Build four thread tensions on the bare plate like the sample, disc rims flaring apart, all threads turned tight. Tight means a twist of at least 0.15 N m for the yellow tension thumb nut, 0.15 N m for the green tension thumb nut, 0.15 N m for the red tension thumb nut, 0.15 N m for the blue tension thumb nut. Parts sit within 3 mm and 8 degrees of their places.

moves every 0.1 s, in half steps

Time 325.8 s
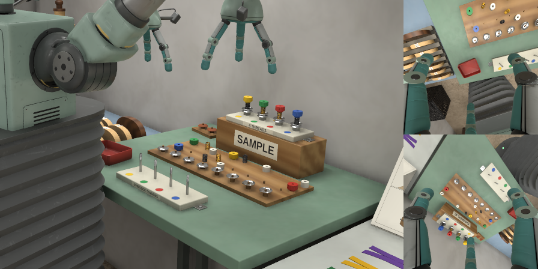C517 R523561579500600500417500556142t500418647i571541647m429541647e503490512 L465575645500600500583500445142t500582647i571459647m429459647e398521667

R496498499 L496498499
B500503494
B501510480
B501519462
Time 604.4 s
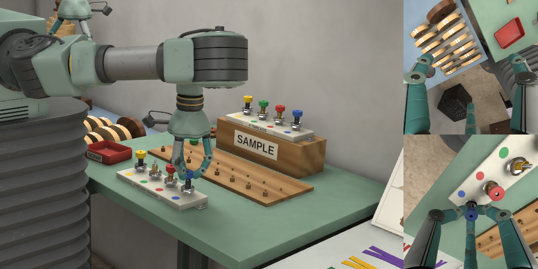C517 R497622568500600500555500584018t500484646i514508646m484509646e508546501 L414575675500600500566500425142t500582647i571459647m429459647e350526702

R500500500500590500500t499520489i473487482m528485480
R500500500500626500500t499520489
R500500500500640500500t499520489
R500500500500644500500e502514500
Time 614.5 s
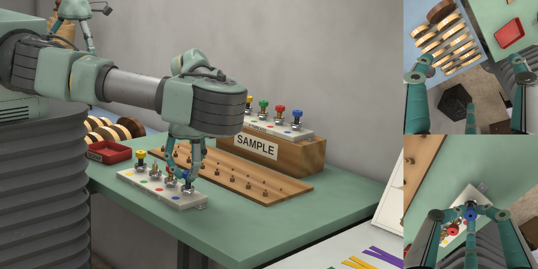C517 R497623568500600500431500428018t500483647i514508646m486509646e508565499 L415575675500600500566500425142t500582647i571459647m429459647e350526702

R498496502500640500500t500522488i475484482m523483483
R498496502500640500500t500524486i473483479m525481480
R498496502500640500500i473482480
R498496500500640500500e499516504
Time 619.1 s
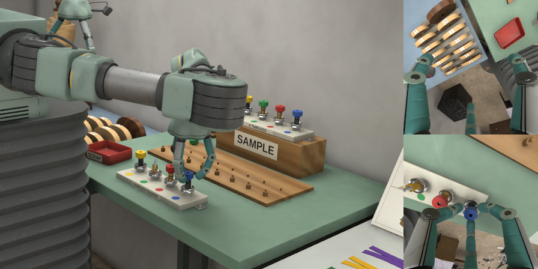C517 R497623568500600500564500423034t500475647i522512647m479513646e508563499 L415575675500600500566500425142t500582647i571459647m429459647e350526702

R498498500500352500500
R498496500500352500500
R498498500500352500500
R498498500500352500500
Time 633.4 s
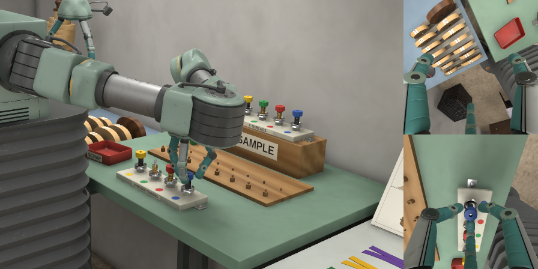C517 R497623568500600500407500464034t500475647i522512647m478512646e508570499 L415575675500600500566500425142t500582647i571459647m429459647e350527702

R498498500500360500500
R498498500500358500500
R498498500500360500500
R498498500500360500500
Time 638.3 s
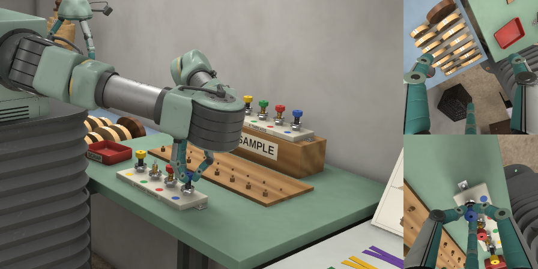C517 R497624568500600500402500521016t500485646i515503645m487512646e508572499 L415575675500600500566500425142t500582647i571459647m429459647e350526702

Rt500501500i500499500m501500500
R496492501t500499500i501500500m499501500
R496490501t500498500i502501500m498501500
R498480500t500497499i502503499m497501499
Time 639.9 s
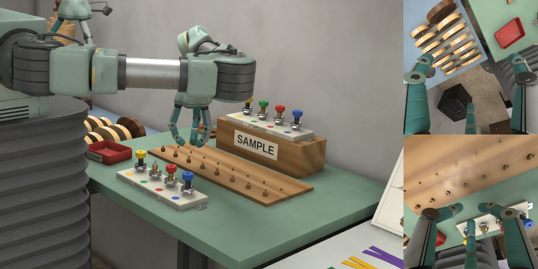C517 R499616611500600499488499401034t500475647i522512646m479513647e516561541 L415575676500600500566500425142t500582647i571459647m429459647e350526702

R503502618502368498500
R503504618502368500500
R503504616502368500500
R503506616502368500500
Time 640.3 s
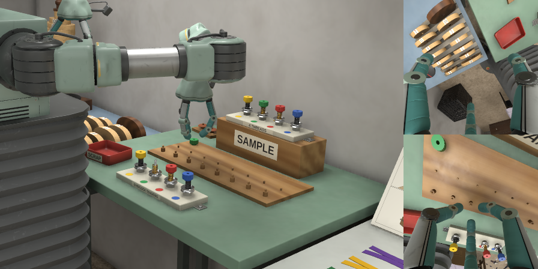C517 R499617631499600499558500419034t500475647i522512646m479513647e513556560 L414575676500600500566500425142t500582647i571459647m429459647e350526702

R503508616502368498500
R503512616502366498500e450494615
R503514616502366498500e442502617
R504522613502388500500
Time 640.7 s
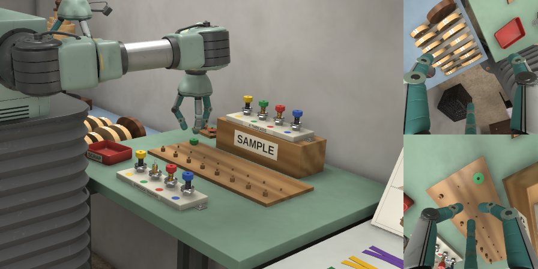C517 R500620651500600500598500480034t500475647i522512646m479513647e505553578 L414575676500600500566500425142t500582647i571459647m429459647e350526702

R503532606500428500500
R503538584
R501534551
R500524520502498498500
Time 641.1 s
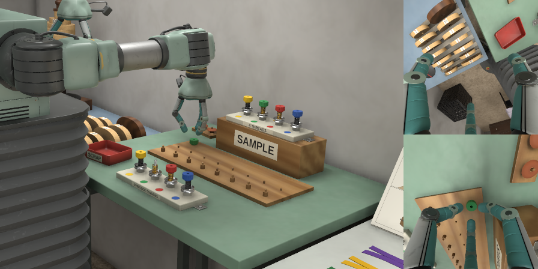C517 R500626664499600499600501502034t500475647i522512646m479513647e494557594 L414575676500600500566500425142t500582647i571459647m429459647e350526702

hold
hold
hold
hold
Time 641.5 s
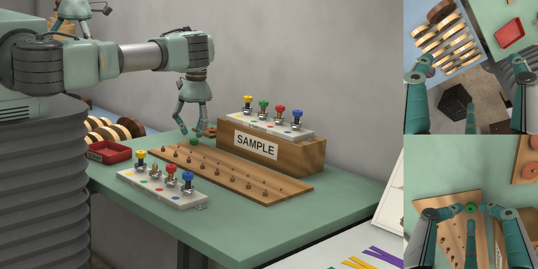C517 R500627664500600500600500502034t500475647i522512646m479513647e494558595 L414575676500600500566500425142t500582647i571459647m429459647e350526702

hold
hold
hold
R501496494
hold
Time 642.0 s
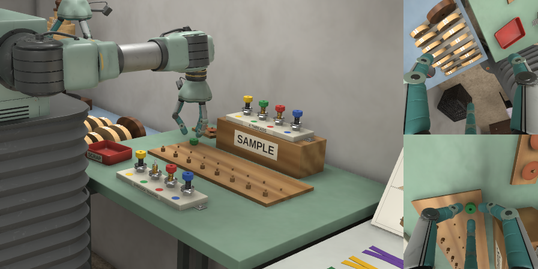C517 R500627665500600500600500502034t500475647i522512646m479513647e494558595 L414575676500600500566500425142t500582647i571459647m429459647e350526702

hold
R499496496
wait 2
R499516494
R499532492
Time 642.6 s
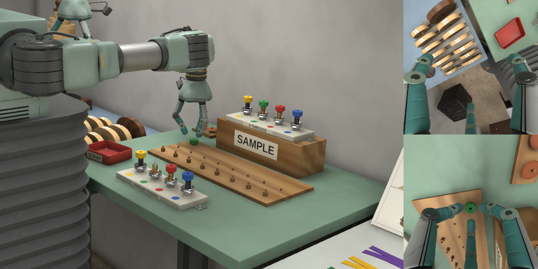C517 R500627664500600500600500502034t500475647i522512646m479513647e494558594 L414575676500600500566500425142t500582647i571459647m429459647e350526702

R500540490
R501532494
R501518494
hold
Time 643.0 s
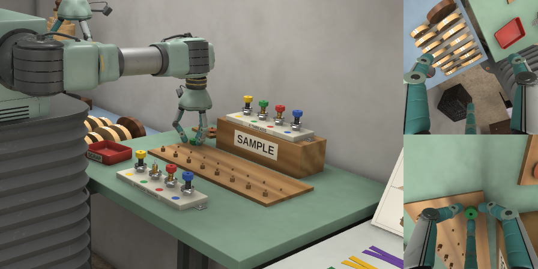C517 R500633664500600500600500502034t500475647i522512646m479513647e494562594 L414575676500600500566500425142t500582647i571459647m429459647e350526702

hold
hold
Rt500504500i497499500m503497500
R498498498t500505500i496498500m504497500
Rt500505500m504497500
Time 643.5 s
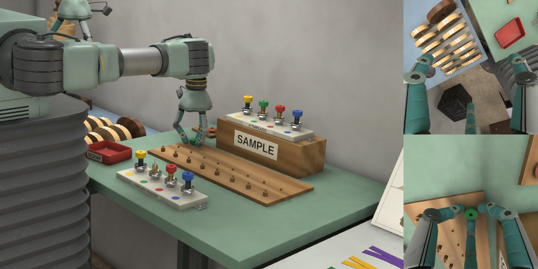C517 R500633664500600500600500502029t500478647i520511646m481511647e494562594 L414575676500600500566500425142t500582647i571459647m429459647e350526702

Rt500505500i496498500m505497500
Rt500505500i496498500m505497500
Rt500505500i496498500m505497500
Rt500503498i496498498m504497497
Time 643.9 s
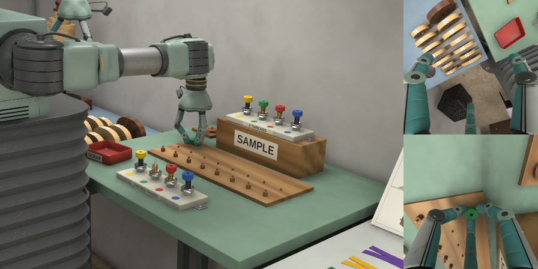C517 R500633664500600500600500502021t500483647i517510647m485509648e494562594 L414575676500600500566500425142t500582647i571459647m429459647e350526702

Rt500508496i489493494m512493493
Rt500514492i482489489m519489488
Rt500516492i480489488m520489488
R499496496t500515492
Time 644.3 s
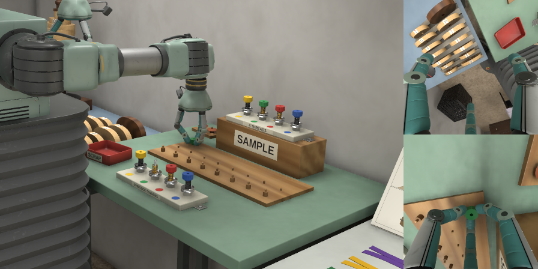C517 R500633664500600500600500502018t500484646i516509646m486508646e494562594 L414575676500600500566500425142t500582647i571459647m429459647e350526702

R499490496m518490489
R499482496
R501468496t500514493
R499454492500496500500
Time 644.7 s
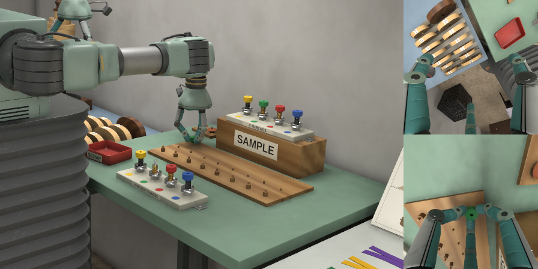C517 R500632664500600500600500502018t500484646i516509646m486508646e495561594 L414575676500600500566500425142t500582647i571459647m429459647e350526702

R492434468502478500500
R479422437500458500500
R471426405500442500500
R463440383500434500500
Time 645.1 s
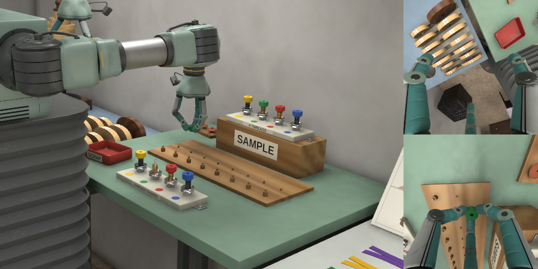C517 R498621656500600500598500520018t500484646i516509646m486508646e500552586 L414575676500600500566500425142t500582647i571459647m429459647e350526702

R459458370500432502500
R456470364500430502500e549474391
R456480362498430502500e543484390
R454484361498430502500e536488391
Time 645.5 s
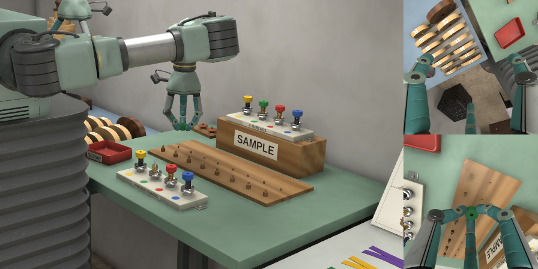C517 R491615635500600501583499556018t500484646i516509646m486508646e509546567 L414575676500600500566500425142t500582647i571459647m429459647e350526702

R454490361498430502500e527484397
R454494361500430502500e521486398
R454498361500430500500m519491489e517488397
R454502361500432500500
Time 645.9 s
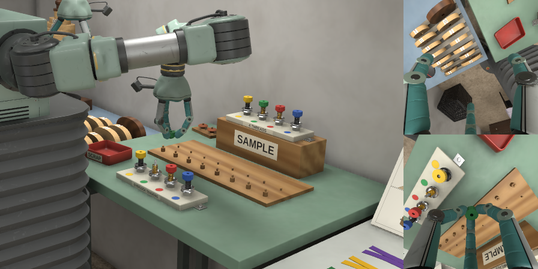C517 R485614613500600501555499584018t500484646i516509646m486508646e514544549 L414575676500600500566500425142t500582647i571459647m429459647e350526702

R456510366498432500500
R458520374498436502500
R470524411498452502500
R483522450
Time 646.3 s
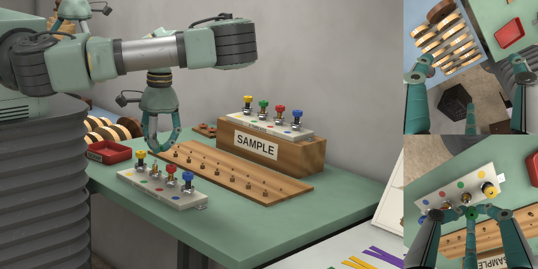C517 R478617593500600500522500598018t500484646i516509646m487508646e515544534 L414575675500600500566500425142t500582647i571459647m429459647e350526702

R493514482
hold
hold
hold
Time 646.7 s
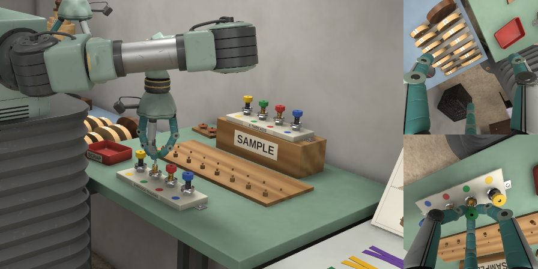C517 R478619591500600500517500598018t500484646i516509646m487508646e515545533 L415575676500600500566500425142t500582647i571459647m429459647e350526702

R498498498
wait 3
R498500500
hold
hold
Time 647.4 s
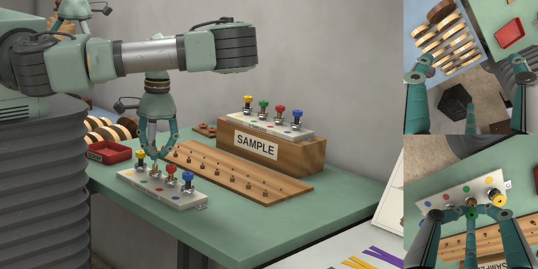C517 R477619590500600500517500598018t500484646i516509646m487508646e515545533 L414575676500600500566500425142t500582647i571459647m429459647e350526702

R498498500
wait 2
R500498498
R501500496
R501506496
R500510498i480488487m519491489
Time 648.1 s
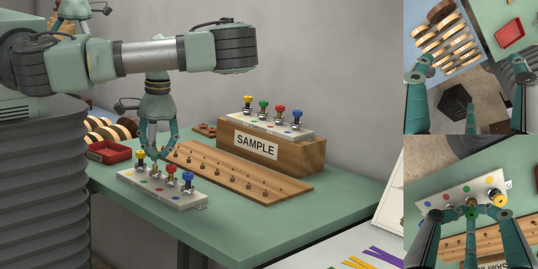C517 R478620590500600500517500598018t500484646i516509646m487508646e515546533 L414575676500600500566500425142t500582647i571459647m429459647e350526702

R500510498
hold
hold
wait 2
R498500500
